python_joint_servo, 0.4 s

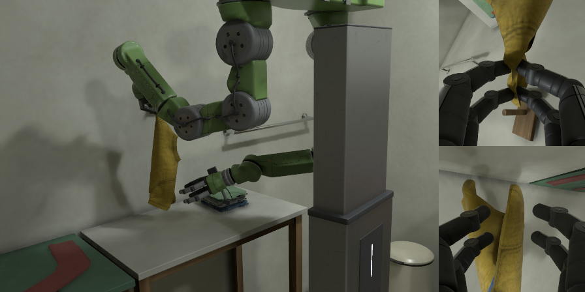R joints -42 -12 -6 102 146 22 116, 460 93 135, 78 50 -38, -54 84 0, 47, tips 18 -31 146, 18 31 147, -18 31 147, -18 -31 147. L joints 12 0 65 71 108 -148 -57, 558 121 439, 31 -63 -71, 74 63 -24, 0, tips 19 9 144, 18 -6 143, -18 -3 142, -18 9 146. Torso joints 845. Base. Camera -606 999 579, 69 -70 -20, -72 -70 -4
right.servo_j([-0.735, -0.217, -0.098, 1.787, 2.549, 0.377, 2.017])
right.gripper.move(0.047)
right.move_thumb(0.018, -0.031, 0.146)
right.move_index(0.018, 0.031, 0.147)
right.move_middle(-0.018, 0.031, 0.147)
right.move_ring(-0.018, -0.031, 0.147)
left.servo_j([0.201, 0.006, 1.129, 1.237, 1.879, -2.581, -0.991])
left.gripper.move(0.000)
left.move_thumb(0.019, 0.009, 0.144)
left.move_index(0.018, -0.006, 0.143)
left.move_middle(-0.018, -0.003, 0.142)
left.move_ring(-0.018, 0.009, 0.146)
torso.move(0.845)
base.move(0.000, 0.000, 0.000)

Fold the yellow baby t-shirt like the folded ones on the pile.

right.servo_j([-0.717, -0.112, -0.108, 1.658, 2.585, 0.330, 2.001])
left.servo_j([0.202, 0.005, 1.132, 1.237, 1.882, -2.583, -0.990])
left.move_thumb(0.019, -0.017, 0.128)
left.move_index(0.018, 0.027, 0.120)
left.move_middle(-0.018, 0.028, 0.120)
left.move_ring(-0.018, -0.029, 0.117)
